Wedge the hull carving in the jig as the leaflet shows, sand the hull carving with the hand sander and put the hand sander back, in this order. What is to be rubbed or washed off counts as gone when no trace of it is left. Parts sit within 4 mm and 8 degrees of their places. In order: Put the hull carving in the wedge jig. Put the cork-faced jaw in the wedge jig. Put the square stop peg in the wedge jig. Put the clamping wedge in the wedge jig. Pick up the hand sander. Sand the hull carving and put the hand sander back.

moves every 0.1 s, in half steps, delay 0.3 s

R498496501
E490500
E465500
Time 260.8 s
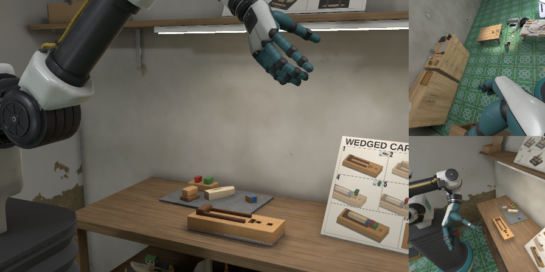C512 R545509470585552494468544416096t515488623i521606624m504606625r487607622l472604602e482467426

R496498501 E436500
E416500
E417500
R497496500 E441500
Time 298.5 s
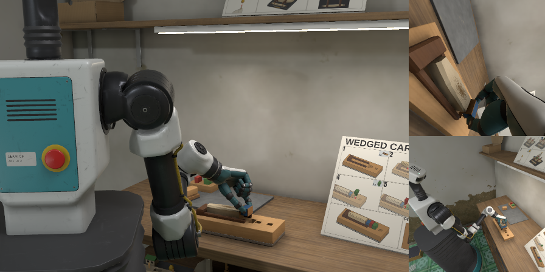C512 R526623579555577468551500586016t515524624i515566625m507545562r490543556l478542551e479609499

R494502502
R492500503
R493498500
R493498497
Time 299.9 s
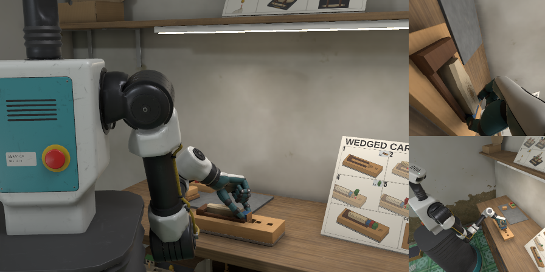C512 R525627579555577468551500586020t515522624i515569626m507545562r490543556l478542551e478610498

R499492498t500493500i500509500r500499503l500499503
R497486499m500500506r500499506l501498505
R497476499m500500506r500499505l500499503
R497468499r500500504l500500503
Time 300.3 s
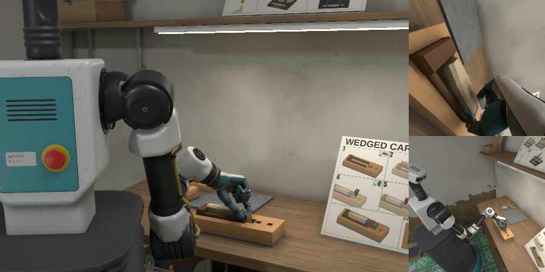C512 R525626579555577468551500586026t514518624i515575626m507544567r490541559l478541553e479609498

R499456498t501497500i501503500m500500504r500500502l500500502
R499442498r500500502
R499446498i500502500
Rt500499500l501500501
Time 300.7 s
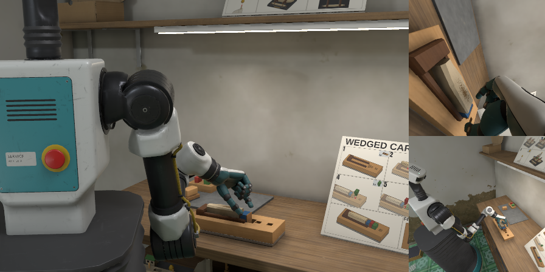C512 R525621579555577468551500586035t515512624i515581626m507544573r490541564l478540557e479609500

R497490499r500500501
hold
Rl500499501
R501496497
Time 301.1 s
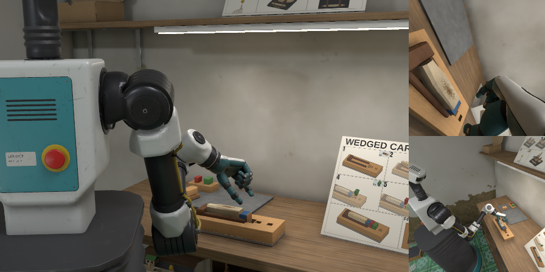C512 R525615579555577468551500586038t515510624i515583626m507544574r490541565l479540559e479608503

R512492499499502498500
R528486503499506498500
R548486506499510498500
R563490508499514496500
R580494511498518494500
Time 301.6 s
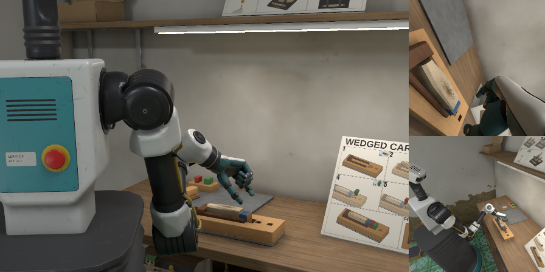C512 R527614579555577467551500586038t515510624i515583626m507544574r490541566l479539560e482607504

R591494513496522493500
R597494515494526492500
R595496513496526493500
R587498511497522495500
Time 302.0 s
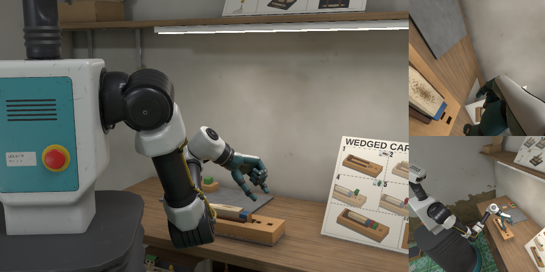C512 R541613581553575460560500580038t515510624i515583626m507544574r490541566l478539560e493603509

R579498510497518495500
R565500507497514495500
R554500505498512497500
R541504504499508498500
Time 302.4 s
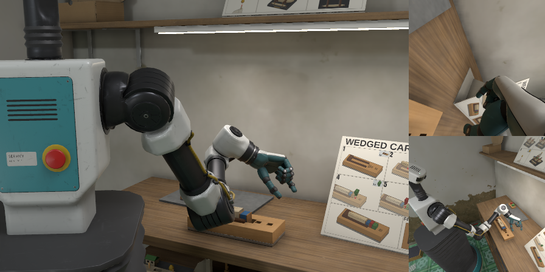C512 R560613583548571449573500569038t515510624i515583626m507544574r490541566l478539560e502595517

R528506503
R514504500501502497500
hold
hold
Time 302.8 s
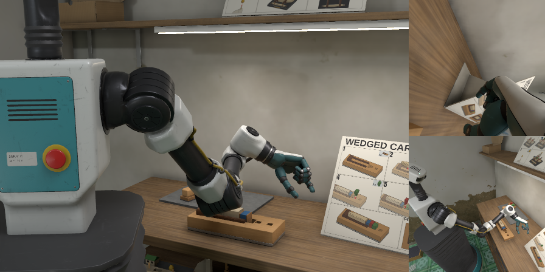C512 R570614584545570444578501563038t515510624i515583626m507544574r490541566l478539560e505590522

hold
B502501502
B507503506
B515505513
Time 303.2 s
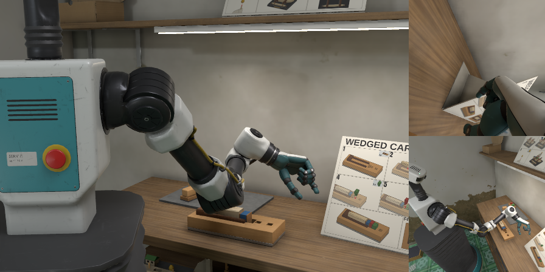C512 R571615585545569444578500562038t515510624i515583626m507544574r490541566l478539560e505590522

B523508520
B531512527
B537515532
B541516536
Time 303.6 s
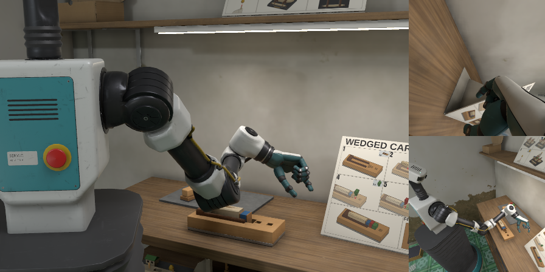C512 R565614594547569446576499565038t515510624i515583626m507544574r490541566l478539560e501590530

B544517539
B545518540
B546519541
B546518541
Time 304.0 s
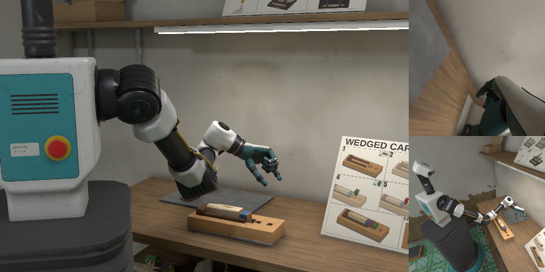C512 R544615626553569451569499573038t515510624i515583626m507544574r490541566l478539560e487590555

B543517538
B539515534
R502496493501500502500 B534513530
B527511524
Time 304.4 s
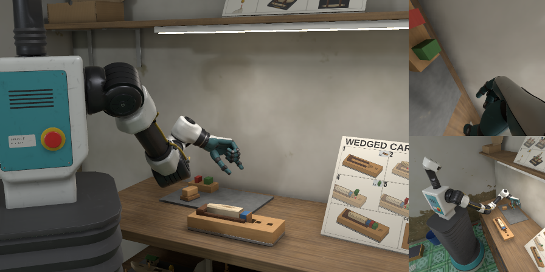C512 R516615659558569457560500580038t515510624i515583626m507544574r490541566l478539560e468590580

B520508517
B512504511
hold
hold
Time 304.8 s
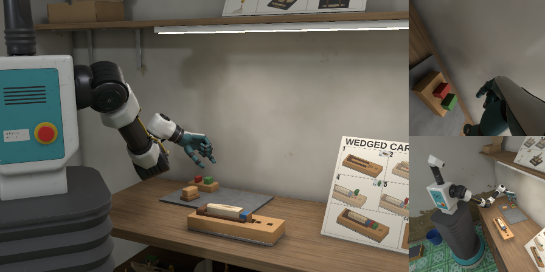C512 R497615677561569461554500584038t515510624i515583626m507544574r490541566l478539560e455590595

hold
hold
hold
hold
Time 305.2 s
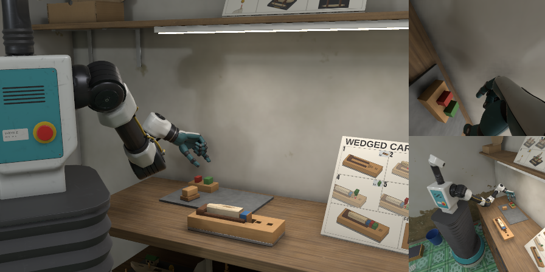C512 R496615678561570462553500585038t515510624i515583626m507544574r490541566l478539560e454590596

R498496499
hold
hold
R488498495505496497500
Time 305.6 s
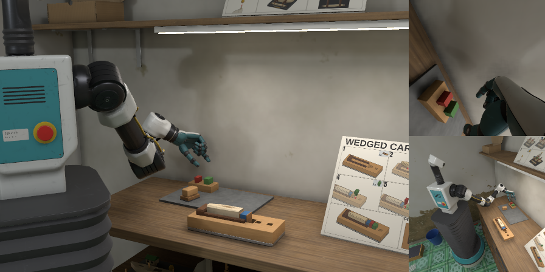C512 R495615678561569462553500585038t515510624i515583626m507544574r490541566l478539560e453590597

R480504493509494496500
R488520495504498499500
R506528499495504503500
R511522501493504504500
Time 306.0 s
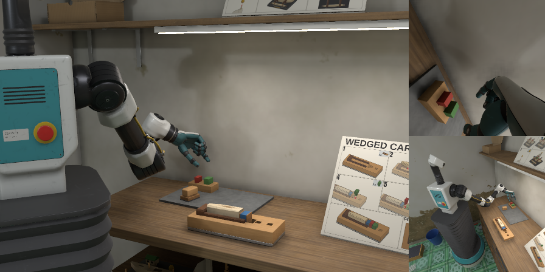C512 R493615678563570465551497586038t515510624i515583626m507544574r490541566l478539560e453592595

hold
hold
hold
hold
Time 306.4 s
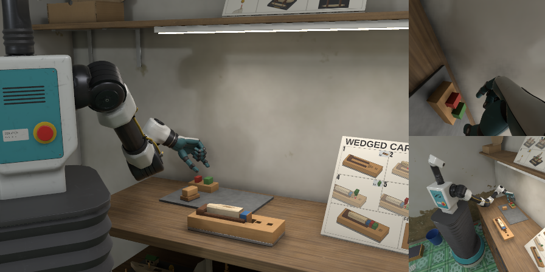C512 R494620678561570462553500585038t515510624i515583626m507544574r490541566l478539560e452591596

R510516491t500503500i500498500
R519534485t500507500i500493500m500500498r500500498l500501498
R522542482t500510500i500490500m499500500r500499500l501500500
R519534485t500504500i500497500
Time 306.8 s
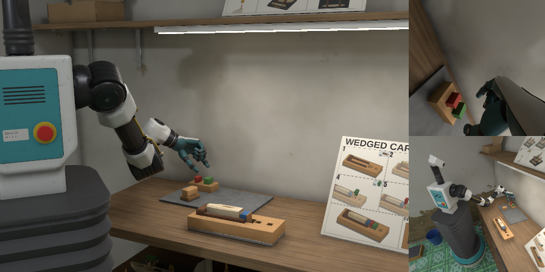C512 R495621678561570462553500585038t515511624i515583626m507544574r490541566l478539560e453591596

R514524488t500509499i501492499m500500498r500500499l500500499
R510516489t500499500i500498500m500500501r500500501l500500501
Rt500503500i500493499m501500500r500501500l500501500
R501500496t500498500i499500500m500500502r500500501l500500501
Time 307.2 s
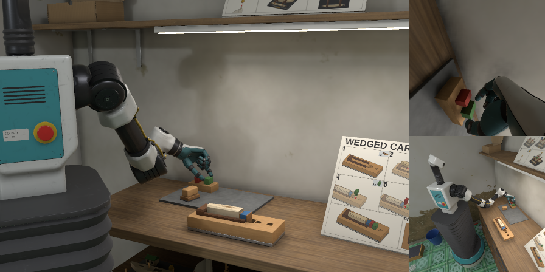C512 R499629675561570462553500585025t515519624i515575626m506544574r490540566l479539559e455593593

Rt500501500i500501500
R500496498t500504500i500496500
Ri500495500
Rt500504500
Rt500501500
